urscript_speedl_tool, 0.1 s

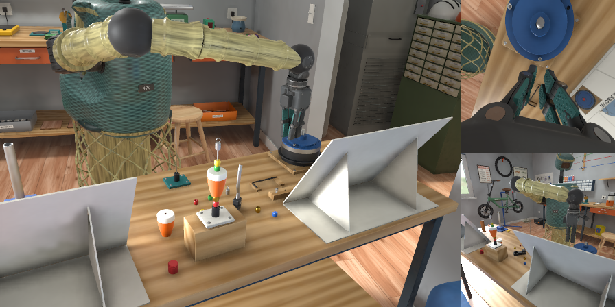R 215 474 1148, 1 100 0, 64 -1 -77, 17. Camera 613, 2 44 90, 100 -5 0

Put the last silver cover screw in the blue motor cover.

speedl(in_tool([-0.132, 0.081, 0.004, 0.00, 0.01, -1.08]), a=5)
rq_move(217)
